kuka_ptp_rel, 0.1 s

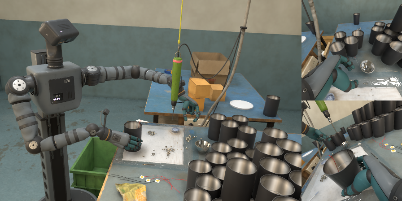R joints 31 3 -65 95 -155 40 -106, 353 251 55, -26 81 -53, 95 30 -1, 87, tips 15 -4 125, 21 98 126, 4 98 126, -13 95 122, -28 93 108. L joints 71 85 -72 76 77 -51 67, 486 537 141, 37 -34 -86, -48 -87 14, 36, tips 15 -21 124, 23 -72 126, 6 -72 126, -10 -40 66, -21 -39 59. Torso joints 652. Camera 1306 -467 739, -70 61 -37, 65 76 4

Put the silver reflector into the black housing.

R: GRIP(71.9)
L: PTP_REL {A1 -0.92, A2 -4.21, A3 0.05, A4 -5.05, A5 -1.00, A6 3.50, A7 -0.61}
L: GRIP(36.7)
